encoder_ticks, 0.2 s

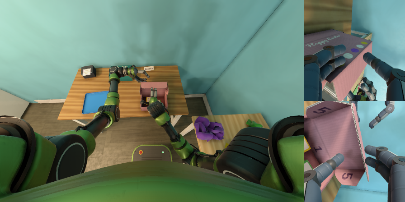R joints -40 -7 126 -16 -89 40, 514 -6 229, 96 2 -28, 28 -14 95, 36, tips 0 -27 145, 12 26 147, -12 26 147. L joints 5 33 60 101 -97 96, 645 45 235, -6 -87 -49, 1 -50 87, 30, tips 0 24 145, 12 -23 146, -12 -23 146. Torso joints 640. Base. Head 0 61. Camera 99 0 848, 49 0 -87, 0 -100 0
1593,1972,3483,1869,1041,2498,36,0,-27,145,12,26,147,-12,26,147,2107,2421,2732,3194,943,3141,30,0,24,145,12,-23,146,-12,-23,146,640,0,0,2048,2048,2739

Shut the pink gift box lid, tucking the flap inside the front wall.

1664,1971,3538,2009,982,2518,38,0,-28,145,12,27,147,-12,26,147,2118,2422,2799,3089,948,3239,39,0,29,145,12,-28,146,-12,-28,146,640,0,0,2048,2046,2739
